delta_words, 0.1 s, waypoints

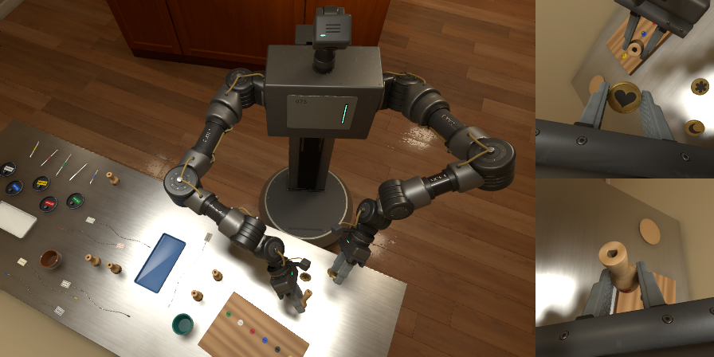R 51 1126 172, 45 63 -63, -15 -64 -75, 30. L 152 1049 239, -47 61 -64, -11 68 73, 39. Base. Camera 1275, -4 88 47, 100 4 0

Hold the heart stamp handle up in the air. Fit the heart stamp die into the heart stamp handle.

R right 6 up 31 near 2 tipnear 4 ccw 6 tipleft 6 close 30 L left 40 up 17 near 11 tipnear 5 cw 11 tipright 7 close 39
